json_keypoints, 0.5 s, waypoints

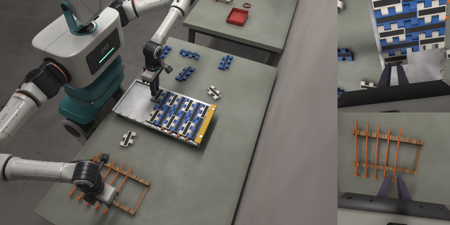R 391 -441 921, 0 0 -100, 100 1 0, 23. L 297 108 915, 0 0 -100, 1 -100 0, 19. Base. Camera 716 -577 1827, -27 53 -80, 90 45 0
{"right": {"points": [391.0, -441.8, 1041.1, 369.5, -441.8, 921.1, 412.8, -441.1, 921.2]}, "left": {"points": [297.1, 107.7, 1034.8, 297.0, 88.5, 914.8, 296.6, 127.5, 914.9]}, "base": [0.0, 0.0, 0.000]}

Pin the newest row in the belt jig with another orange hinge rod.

{"right": {"points": [391.9, -443.5, 1025.0, 370.4, -443.7, 905.0, 413.7, -442.7, 905.1]}, "left": {"points": [298.3, 109.5, 1051.5, 298.5, 85.0, 931.5, 298.0, 134.4, 931.6]}}
